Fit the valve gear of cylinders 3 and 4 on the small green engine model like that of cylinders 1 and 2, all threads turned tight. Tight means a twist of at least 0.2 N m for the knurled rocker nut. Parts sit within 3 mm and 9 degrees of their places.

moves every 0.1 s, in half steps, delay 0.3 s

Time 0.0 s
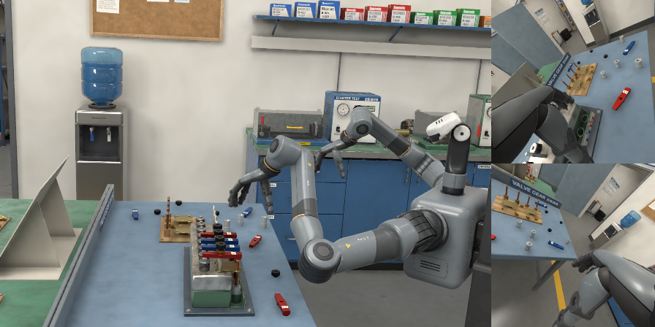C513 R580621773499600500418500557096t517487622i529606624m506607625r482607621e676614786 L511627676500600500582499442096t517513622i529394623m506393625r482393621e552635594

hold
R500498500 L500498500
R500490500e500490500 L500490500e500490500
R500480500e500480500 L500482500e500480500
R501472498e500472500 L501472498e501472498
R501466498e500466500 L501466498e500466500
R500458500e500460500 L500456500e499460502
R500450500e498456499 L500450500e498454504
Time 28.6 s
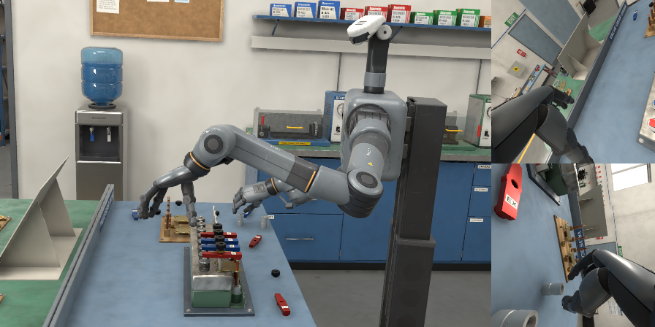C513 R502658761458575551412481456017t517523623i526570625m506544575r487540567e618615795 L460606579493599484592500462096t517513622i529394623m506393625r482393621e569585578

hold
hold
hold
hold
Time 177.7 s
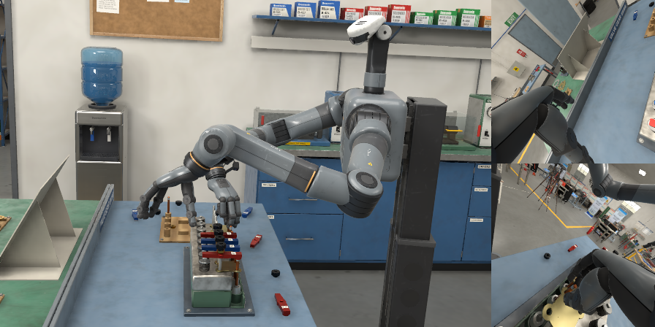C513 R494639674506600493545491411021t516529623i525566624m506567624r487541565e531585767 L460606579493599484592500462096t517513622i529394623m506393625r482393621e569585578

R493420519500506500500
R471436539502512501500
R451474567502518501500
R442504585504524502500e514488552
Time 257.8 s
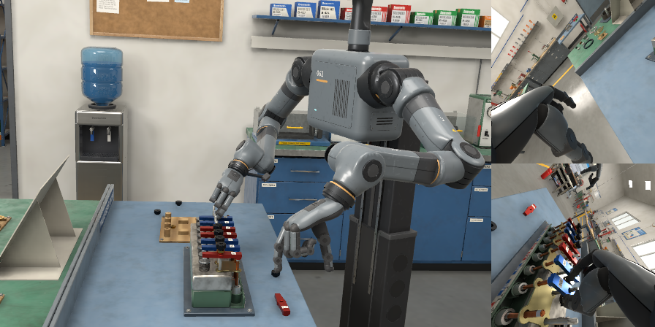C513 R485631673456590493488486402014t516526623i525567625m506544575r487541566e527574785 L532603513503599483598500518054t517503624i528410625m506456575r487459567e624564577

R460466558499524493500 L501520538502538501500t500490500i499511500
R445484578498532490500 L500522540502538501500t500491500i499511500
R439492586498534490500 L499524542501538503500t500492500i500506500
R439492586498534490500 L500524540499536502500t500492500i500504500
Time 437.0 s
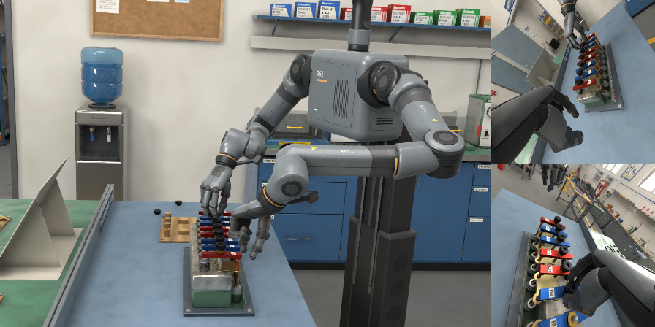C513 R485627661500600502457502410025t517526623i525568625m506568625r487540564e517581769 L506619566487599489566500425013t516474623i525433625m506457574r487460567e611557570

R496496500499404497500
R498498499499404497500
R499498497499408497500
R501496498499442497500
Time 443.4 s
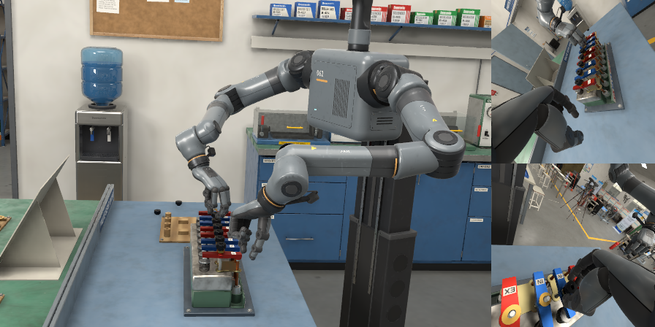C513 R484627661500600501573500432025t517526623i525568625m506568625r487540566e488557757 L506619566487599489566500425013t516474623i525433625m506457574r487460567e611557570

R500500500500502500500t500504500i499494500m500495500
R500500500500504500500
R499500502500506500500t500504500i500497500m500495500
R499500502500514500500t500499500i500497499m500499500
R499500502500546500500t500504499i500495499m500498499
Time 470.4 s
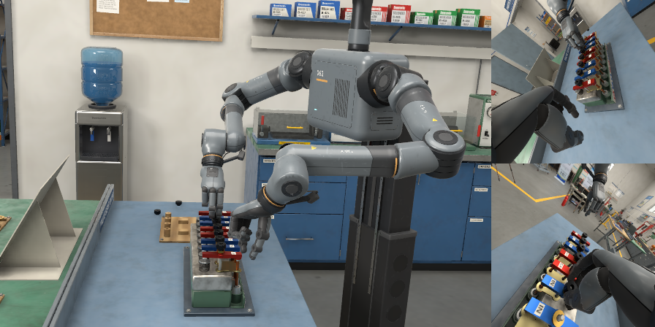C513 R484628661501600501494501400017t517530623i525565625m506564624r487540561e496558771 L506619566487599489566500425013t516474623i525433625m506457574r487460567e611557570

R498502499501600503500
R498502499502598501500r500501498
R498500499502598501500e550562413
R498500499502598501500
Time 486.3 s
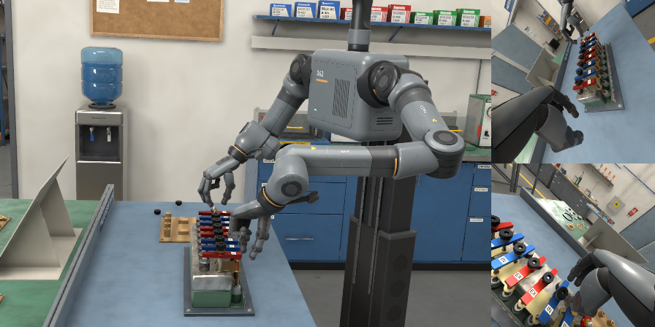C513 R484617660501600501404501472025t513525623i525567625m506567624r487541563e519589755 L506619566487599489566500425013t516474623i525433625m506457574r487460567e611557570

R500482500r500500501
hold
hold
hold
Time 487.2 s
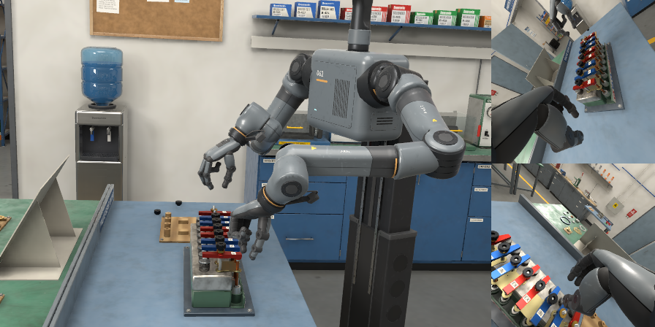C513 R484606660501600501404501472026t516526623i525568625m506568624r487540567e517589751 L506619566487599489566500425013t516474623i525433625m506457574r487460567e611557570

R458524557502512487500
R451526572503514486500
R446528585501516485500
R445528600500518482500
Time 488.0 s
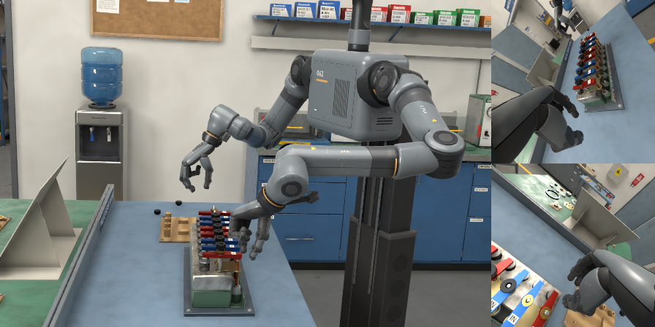C513 R467615687520598500403520490026t516526623i525568625m506568624r487540567e523586766 L506619566487599489566500425013t516474623i525433625m506457574r487460567e611557570

R453500656496512489500
R448500657498492490500
R444502639498472495500
R444502617498462499500
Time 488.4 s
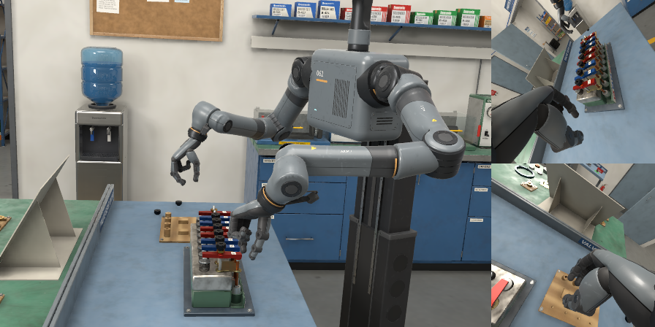C513 R457618718530595493405530503026t516526623i525568625m506568624r487540567e532581779 L506619566487599489566500425013t516474623i525433625m506457574r487460567e611557570

R446498598497460505500
R449490588495460511500
R453484581495462515500e490468520
R452478579495466520500e488468519
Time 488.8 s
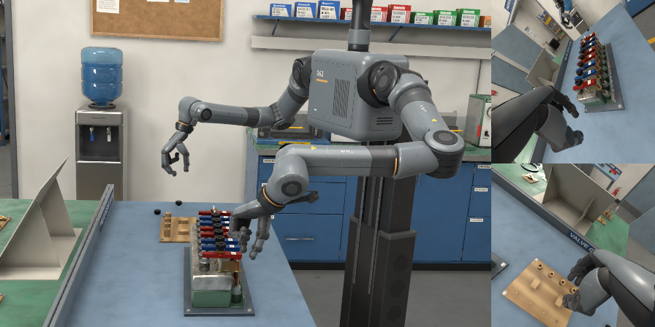C513 R446619747534594498407533483026t516526623i525568625m506568624r487540567e534573789 L506619566487599489566500425013t516474623i525433625m506457574r487460567e611557570

R454472573495472520500e490474515
R458470566496476522500e492478512
R460470558496480522500e493480510
R466472550496484521500e494482508
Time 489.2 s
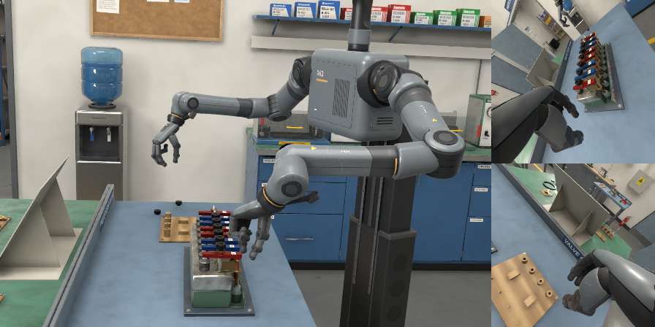C513 R435615765523597501412521457026t516526623i525568625m506568624r487540567e532566793 L506619566487599489566500425013t516474623i525433625m506457574r487460567e611557570

R472474542500488518500e496486507
R479478532501492516500e497488505
R487486522499494511500e498492504
R492492512
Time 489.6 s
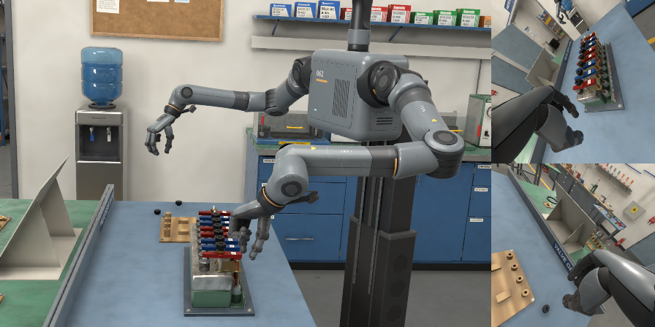C513 R426608777507600500417505444026t516526623i525568625m506568624r487540567e530561795 L506619566487599489566500425013t516474623i525433625m506457574r487460567e611557570

R498498504
R500498500502500501500
hold
hold
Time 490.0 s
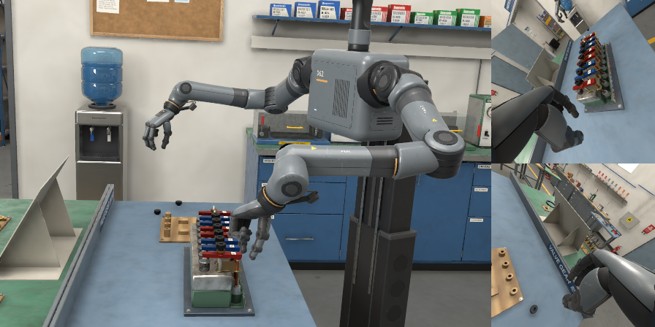C513 R423606781500600500419500441026t516526623i525568625m506568624r487540567e530560796 L506619566487599489566500425013t516474623i525433625m506457574r487460567e611557570

R500510500t500498500i500502500m500501500
R500522500
R500542500i500501500m500501500
R500560500
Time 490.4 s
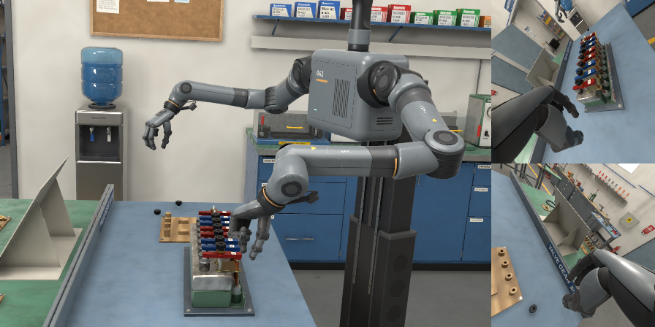C513 R423606781500600500419500441026t516525623i525568625m506568624r487540567e530559796 L506619566487599489566500425013t516474623i525433625m506457574r487460567e611557570

R503580499
R503594499
R503602499
R500602500
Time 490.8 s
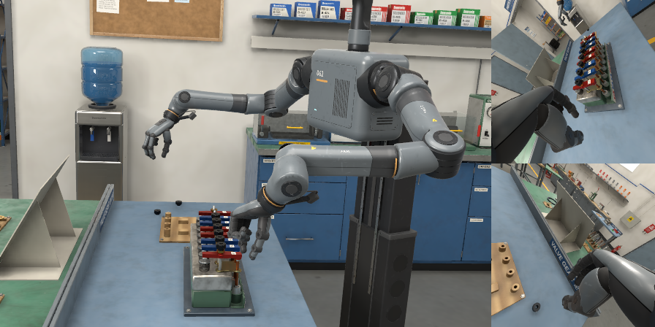C513 R423617781500600500419500441029t516524623i526570625m506569624r487540567e530562794 L506619566487599489566500425013t516474623i525433625m506457574r487460567e611557570

R500600500500500500500
R501596498
R503586499
R503574499500498500500
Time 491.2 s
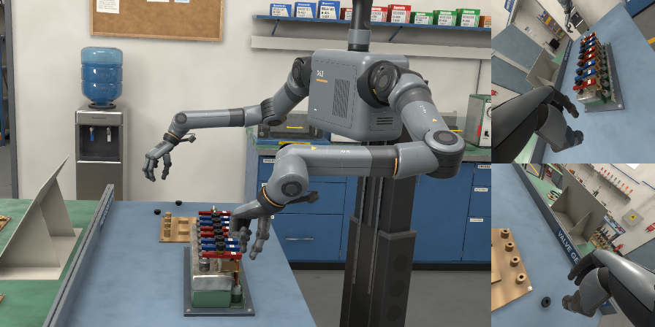C513 R423639781500600500419500441029t516524623i526570625m506569624r487540567e528570789 L506619566487599489566500425013t516474623i525433625m506457574r487460567e611557570

R502558501
R502544501
R500528500
R500516500
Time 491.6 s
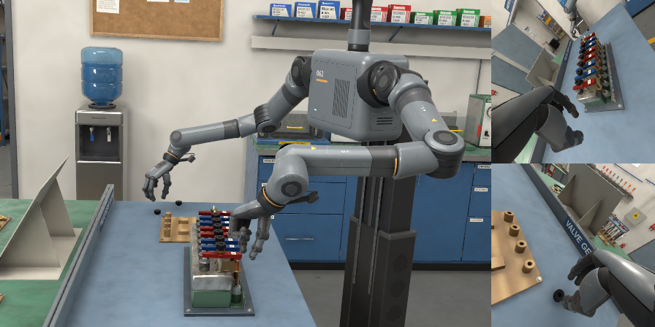C513 R424657780501600499420500440029t516524623i526570625m506569624r487540567e522575781 L506619566487599489566500425013t516474623i525433625m506457574r487460567e611557570

hold
R500502500
hold
hold
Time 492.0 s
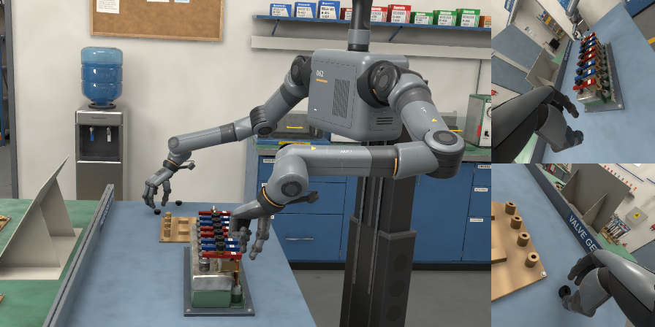C513 R424662780500600499420500440029t516524623i526570625m506569624r487540567e518576777 L506619566487599489566500425013t516474623i525433625m506457574r487460567e611557570

R502506501500502500500
R504514502
R502522501
R500524500
R500520500501500498500
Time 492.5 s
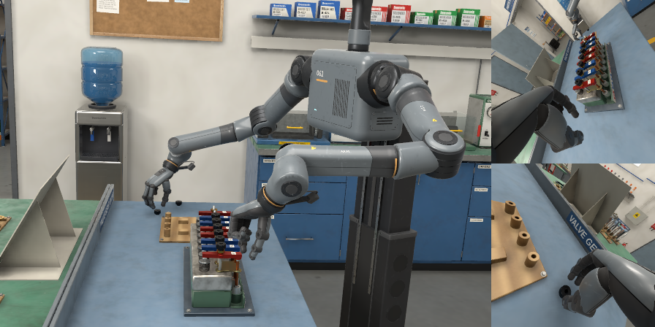C513 R424663780500600499419500441029t516524623i526570625m506569624r487540567e518576776 L506619566487599489566500425013t516474623i525433625m506457574r487460567e611557570

R500512500
R500506500500500500500
hold
R500498500
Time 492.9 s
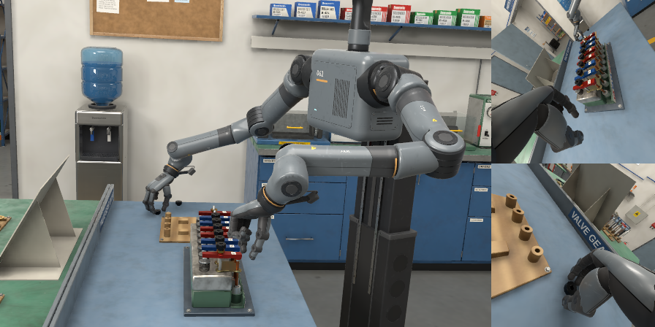C513 R424668781501600499419500441029t516524623i526570625m506569624r487540567e515577773 L506619566487599489566500425013t516474623i525433625m506457574r487460567e611557570

hold
R500500500t500503500i500497500m500497500
Rt500505500i500495500m500495500
Rt500505500i500495500
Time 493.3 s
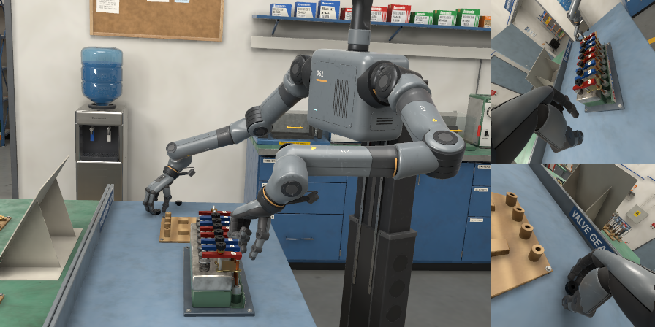C513 R424668780501600499419500441029t516524623i526570625m506569624r487540567e514577772 L506619566487599489566500425013t516474623i525433625m506457574r487460567e611557570

Rt500504500i500495500m500495500
Rt500504500i499495500m500495500
Rt501500500i500499500m500499500
Rt501505499i500498499m500499499r500500499
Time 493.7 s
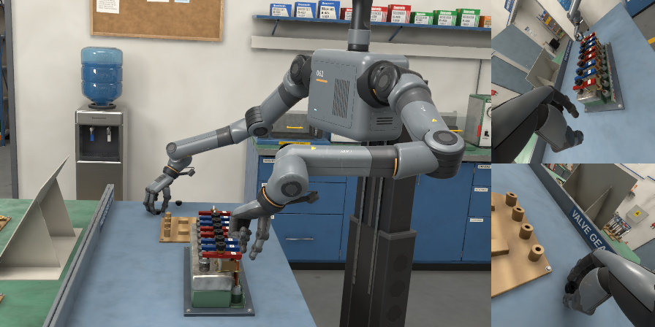C513 R424668780501600500419500441021t516528623i525565625m506565625r487540567e514577772 L506619566487599489566500425013t516474623i525433625m506457574r487460567e611557570

Rt501509497i500497498m500498498r500500497
Rt501511497i500496498m500497498
Ri500495499m500496499r500500497
R500498500t500509498i500494499m500495499r500500497
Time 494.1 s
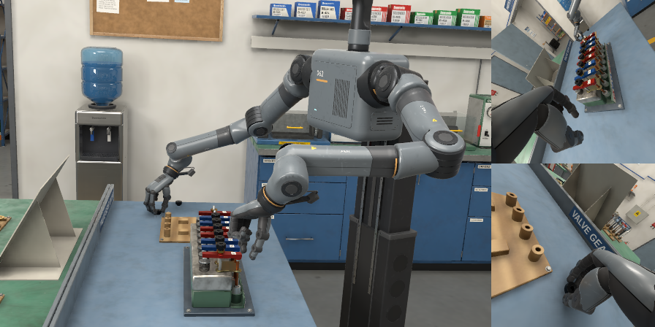C513 R424668780501600499419500441020t517528624i525564625m506564625r487540566e514577772 L506619566487599489566500425013t516474623i525433625m506457574r487460567e611557570

R500494500r500500497
R500490500r500500497
R500486500
R502482501r500501497
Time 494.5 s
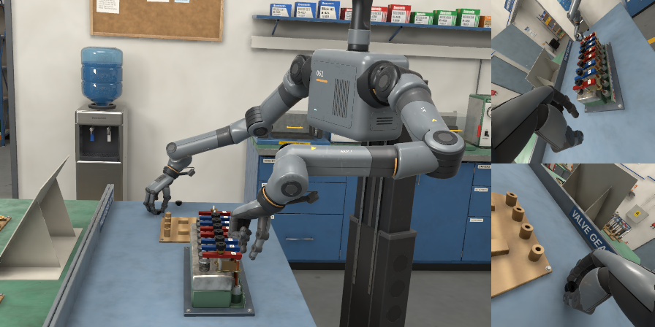C513 R424668780501600499419500441017t517530623i525564625m506563625r487540563e514577772 L506619566487599489566500425013t516474623i525433625m506457574r487460567e611557570

R500480500
R500482500
R500488500r500501499
R500494500
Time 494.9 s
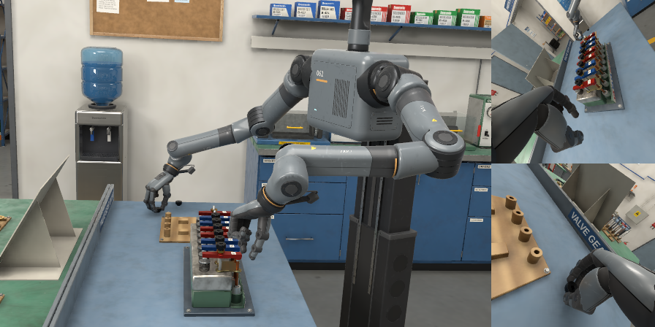C513 R424665780501600500419501441017t517529623i525563625m506563625r487540559e517577775 L506619566488599489566500425013t516474623i525433625m506457574r487460567e611557570

hold
Rr500501499
hold
hold
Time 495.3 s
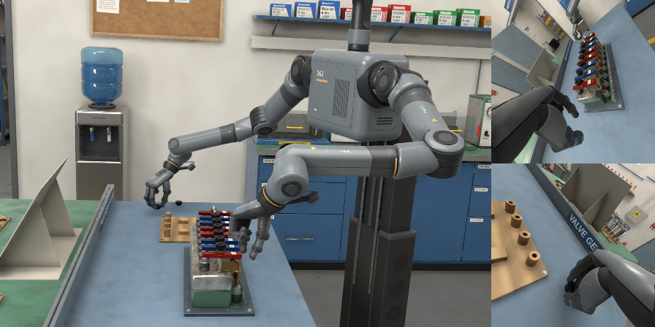C513 R424663781501600500419501441017t517529623i525563625m506563625r487542557e518577776 L506619566487599489566500425013t516474623i525433625m506457574r487460567e611557570

R500488500
R501476498
R504458491500496500500
R512448481500490500500
R523452458499478502500
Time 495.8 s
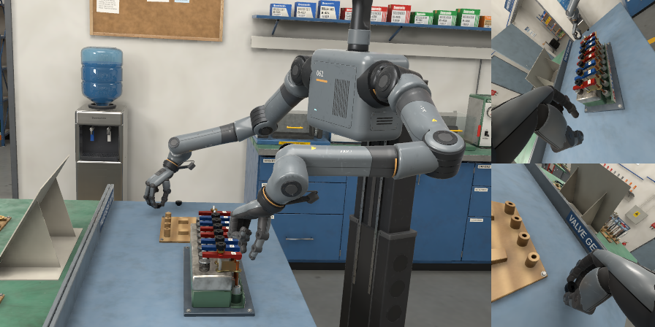C513 R424661781501600500419501441017t517529623i525563625m506563625r486543556e519576777 L506619566488599489566500425013t516474623i525433625m506457574r487460567e611557570

R538466434499468502500
R542472425500464500500e529494521
R543474423498462499500e520492519
R541472422498462499500
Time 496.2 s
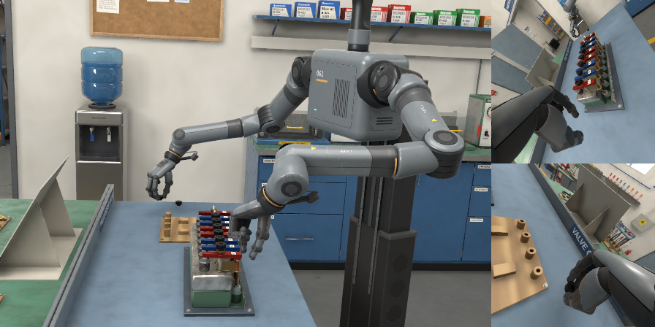C513 R428651774500600500427500432017t516529623i525563625m506563625r486543556e526575783 L506619566487599489566500425013t516474623i525433625m506457574r487460567e611557570

R541474422498462499500
R541474422498462499500
R544472421498460499500
R543472423500462500500
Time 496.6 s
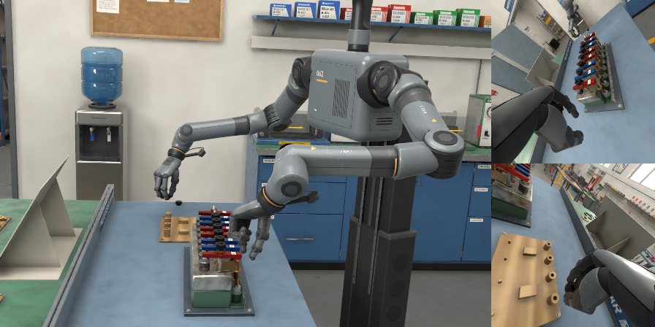C513 R437645757500600500448500414017t516530623i525563625m506563625r486543556e531574787 L506619566488599489566500425013t516474623i525433625m506457574r487460567e611557570

R541472422499462502500
R541472422497462501500
R541472422498462499500
R541472422498462499500
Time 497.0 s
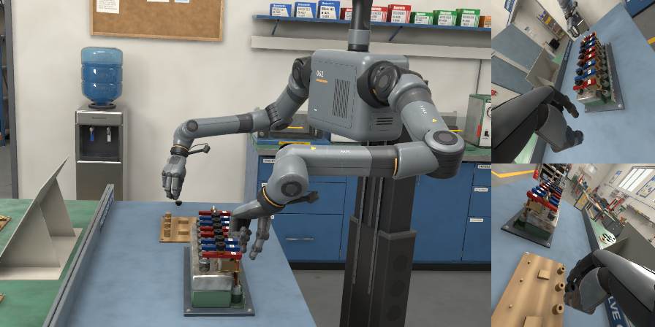C513 R446640740500600500475500403017t516530623i525563625m506563625r486543556e532573788 L506619566487599489566500425013t516474623i525433625m506457574r487460567e611557570

R543472423500462500500
R543472423500462500500
R543472423498462499500
R541472422498464499500
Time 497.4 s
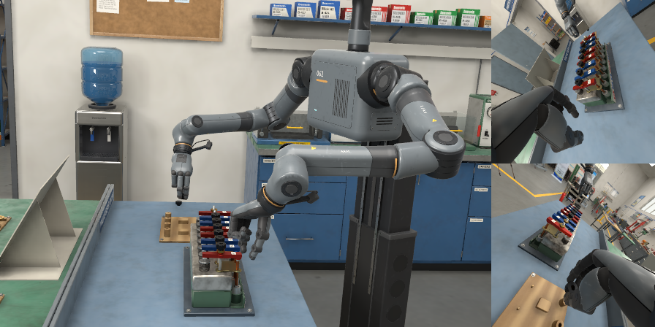C513 R455633723499600498504499400017t516530623i525563625m506563625r486543556e530573787 L506619566487599489566500425013t516474623i525433625m506457574r487460567e611557570

R541472422500464500500
R543472423500462500500
R543472423497462501500
R543472423497464501500
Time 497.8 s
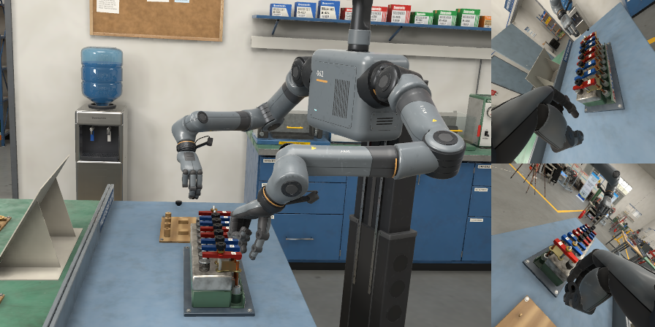C513 R464627706499600498532499405017t516530623i525563625m506563625r486543556e524573784 L506619566487599489566500425013t516474623i525433625m506457574r487460567e611557570

R542472425498464499500
R542472425500462500500
R539476426500464500500
R534486437500470500500
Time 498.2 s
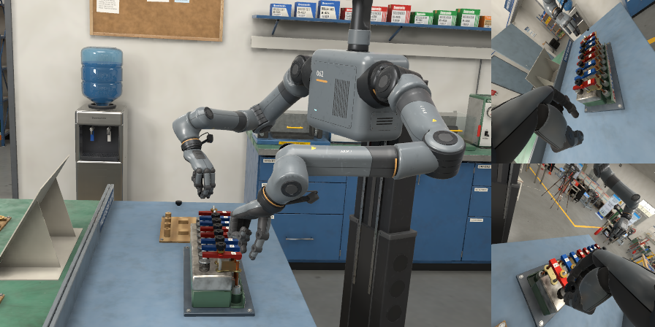C513 R473621689499600497557498418017t516530623i525563625m506563625r486543556e515575777 L506619566487599489566500425013t516474623i525433625m506457574r487460567e611557570

R527500451498476499500
R516520472498486499500
R505536494
R501530503
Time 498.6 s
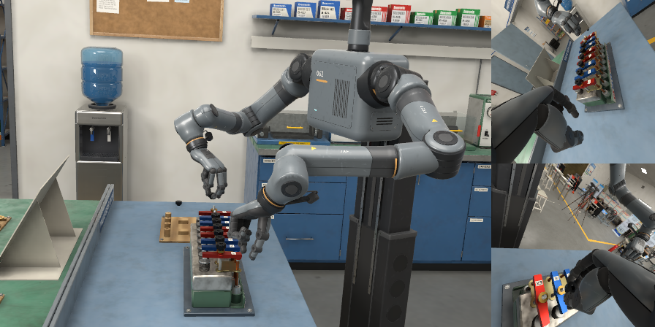C513 R481617674500600497576499435017t516530623i525563625m506563625r486543556e507576765 L506619566488599489566500425013t516474623i525433625m506457574r487460567e611557570

R499518502
hold
R500504500
hold
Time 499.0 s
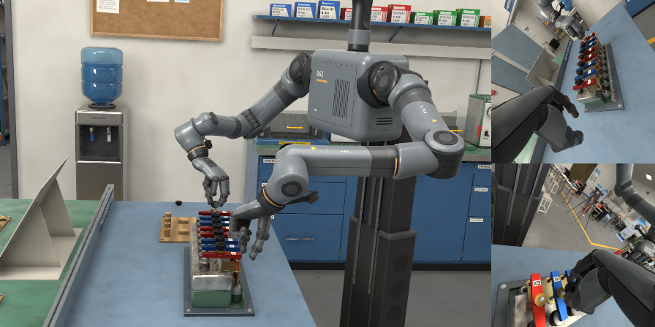C513 R482623672500600497578498438017t516530623i525563625m506563625r486543556e506578761 L506619566487599489566500425013t516474623i525433625m506457574r487460567e611557570

hold
hold
hold
R501502503503500499500
R501504503506500496500
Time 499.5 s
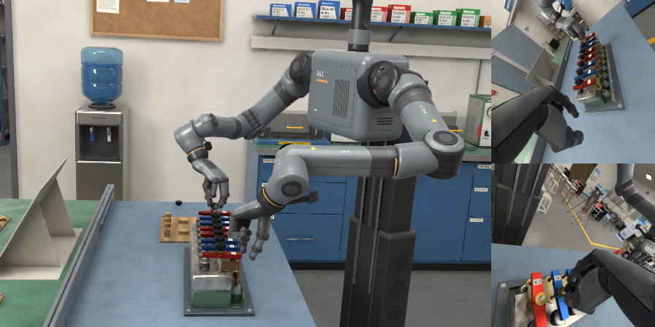C513 R482624672500600497578498438017t516530623i525563625m506563625r486543556e506578761 L506619566487599489566500425013t516474623i525433625m506457574r487460567e611557570

R502506501
R500508500504500497500
R500508500501500498500
R500508500
